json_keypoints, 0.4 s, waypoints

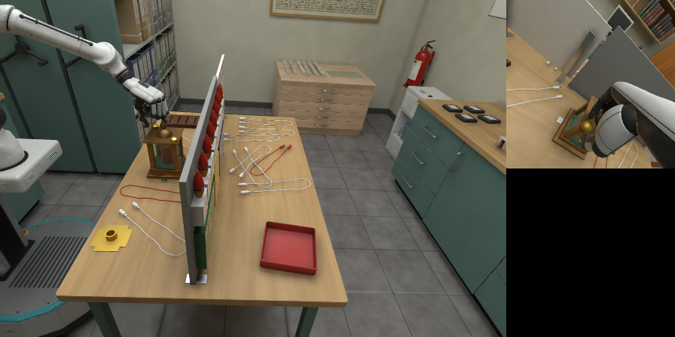R 642 116 192, 1 -9 -100, 100 -2 1, 24, tips 21 35 177, 21 98 178, 9 62 106, -14 57 94, -30 56 85. Base. Camera 993 -990 753, 5 82 -57, 100 -2 6
{"arm": {"points": [640.5, 127.2, 311.0, 620.0, 116.3, 191.3, 663.6, 115.6, 191.8], "thumb": [21.1, 35.0, 176.6], "index": [21.3, 97.9, 178.1], "middle": [8.8, 61.8, 105.6], "ring": [-14.2, 56.9, 93.6], "little": [-30.3, 55.5, 84.7]}, "base": [0.0, 0.0, 0.000]}

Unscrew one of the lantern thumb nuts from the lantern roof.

{"arm": {"points": [642.7, 126.1, 312.3, 622.2, 115.2, 192.6, 665.7, 114.5, 193.1], "thumb": [21.1, 34.9, 176.7], "index": [21.6, 98.2, 178.2], "middle": [8.7, 61.7, 105.7], "ring": [-14.0, 57.0, 94.3], "little": [-29.9, 55.6, 84.7]}, "base": [0.1, 0.1, 0.000]}
